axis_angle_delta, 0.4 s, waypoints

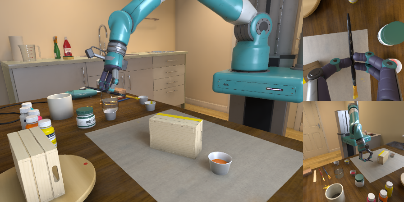R 547 -267 854, 42 4 -91, -24 -96 -16, 2, tips 0 -10 107, 10 6 109, -10 7 109. Camera 911 235 994, -72 -64 -27, -65 76 -3

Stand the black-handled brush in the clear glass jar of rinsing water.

position: -2.2 -4.9 3.4; rotation: -0.10 -0.84 0.54 17.7; gripper: 0.0; thumb: 0.0 0.3 -0.1; index: 0.0 -0.2 -0.1; middle: 0.0 -0.2 -0.1
